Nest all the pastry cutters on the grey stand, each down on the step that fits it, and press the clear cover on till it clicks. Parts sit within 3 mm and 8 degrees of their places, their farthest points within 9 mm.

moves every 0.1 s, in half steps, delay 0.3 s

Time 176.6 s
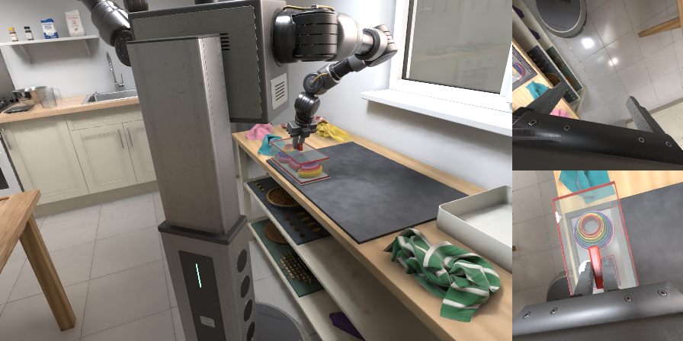C524 R536619570486591540594500534015e595521522 L388525598500600500408500539110e356445544

R498474498498500500540
R494460498500500500540e496460510
R490450496500500498537e494456512
R482440492e488454512
R476438490e488452514
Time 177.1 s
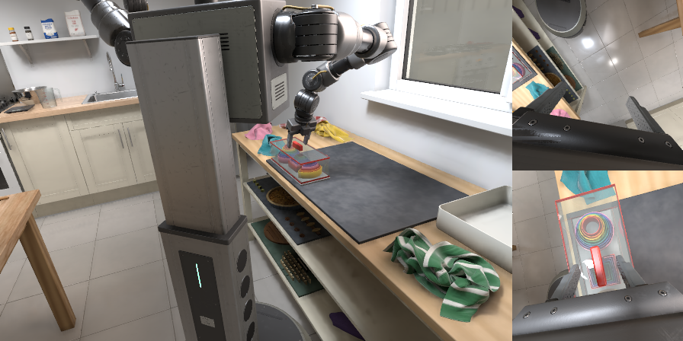C524 R535615570486591539594500534073e595519522 L388525598500600500408500539110e356445544

R478450490
R482466494
R490482498
hold
hold
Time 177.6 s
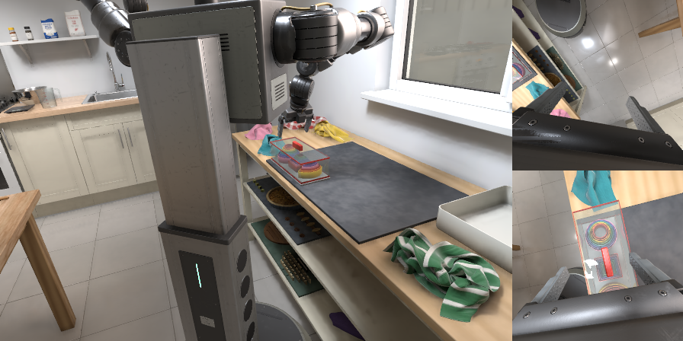C524 R531602568487591539594499534110e592507525 L388525598500600500408500539110e356445544

hold
hold
hold
hold
hold
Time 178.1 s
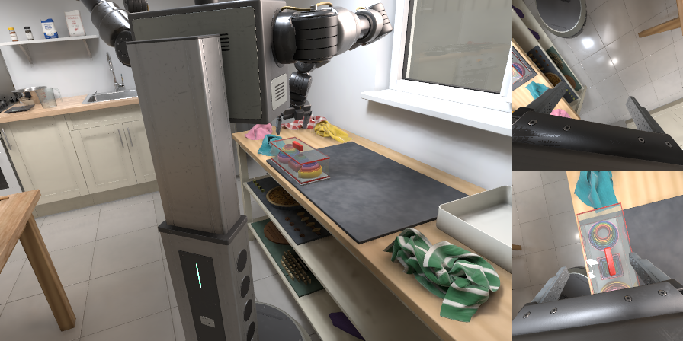C524 R530600568487591539594499534110e591506526 L388525598500600500408500539110e356445544

hold
hold
R500500498
hold
hold
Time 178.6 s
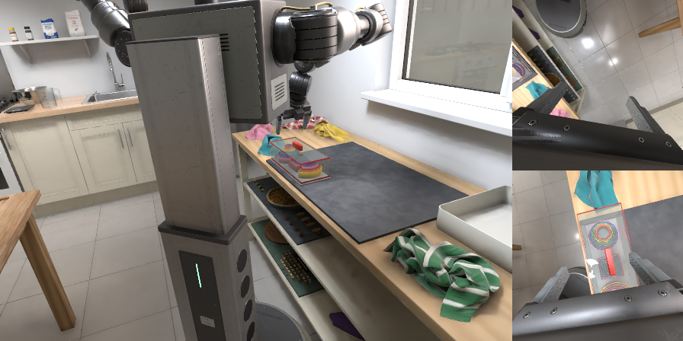C524 R530600568487591539594499534110e591506526 L388525598500600500408500539110e356445544

done
